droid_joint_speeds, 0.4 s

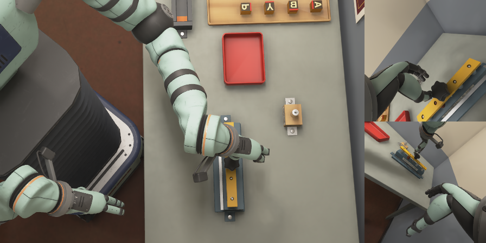R joints 14 13 -39 132 45 -121 65, 329 -40 145, 0 0 -100, 91 42 0, 81, tips 13 -10 103, 18 89 104, 3 90 105. L joints 27 20 -20 99 35 -118 99, 508 233 106, 0 0 -100, -81 -58 0, 32, tips 7 -22 103, 20 -67 105, 5 -67 105. Torso joints 343. Base. Camera 492 39 1223, -12 15 -98, 78 63 0

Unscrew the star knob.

[0.01, 0.00, 0.00, -0.01, 0.00, 0.00, 0.00, 0.00, 0.000, 0.000, 0.000, 0.000, 0.000, 0.000, 0.000, 0.000, 0.000, 0.09, 0.15, -0.20, -0.01, 0.12, 0.38, -0.39, 0.41, 0.012, 0.018, 0.001, 0.000, 0.000, 0.000, 0.000, 0.000, 0.000, 0.000, 0.000, 0.000, 0.000]
